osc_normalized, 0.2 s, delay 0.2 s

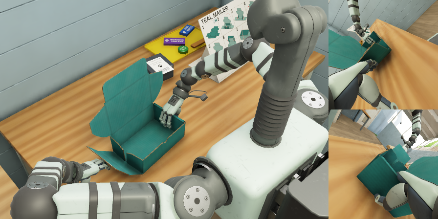R 508 -109 24, -5 17 -98, -17 97 17, 13, tips 13 26 102, 20 52 105, 3 52 105, -10 53 102. L 425 281 68, -1 1 -100, -32 95 1, 81, tips 13 31 89, 18 -110 89, 4 -111 91, -11 -110 88. Base. Camera -195 485 1010, 56 -44 -70, -62 -78 0

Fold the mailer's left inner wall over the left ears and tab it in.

[0.000, 0.000, 0.000, 0.000, 0.000, 0.000, 0.68, 0.000, 0.000, 0.000, 0.000, 0.000, 0.000, 0.000, 0.000, 0.000, 0.000, 0.000, 0.000, 0.026, -0.069, 0.079, -0.001, 0.000, -0.042, -1.00, -0.002, -0.032, 0.033, 0.000, 0.031, 0.025, -0.002, 0.034, 0.028, 0.000, 0.032, 0.026, 0.000, 0.000, 0.000]
